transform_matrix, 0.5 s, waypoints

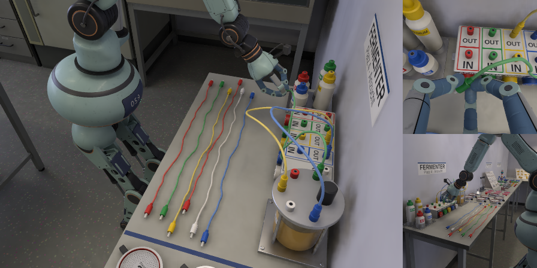R 585 44 144, 67 2 -74, -31 -90 -31, 7, tips 0 -17 146, 5 6 142, -7 5 143. Base. Camera 602 -827 756, -23 69 -69, 95 31 -1
matrix: 0.671 -0.312 0.672 0.585 -0.439 -0.898 0.021 0.044 0.597 -0.309 -0.740 0.144; gripper: 0.007; thumb: 0.000 -0.017 0.146; index: 0.005 0.006 0.142; middle: -0.007 0.005 0.143
base: 0.000 0.000 0.000

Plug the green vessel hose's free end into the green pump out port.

matrix: 0.546 -0.109 0.831 0.614 -0.176 -0.984 -0.014 0.010 0.819 -0.138 -0.556 0.153; gripper: 0.004; thumb: 0.000 0.004 0.135; index: -0.010 -0.007 0.130; middle: 0.012 -0.008 0.128
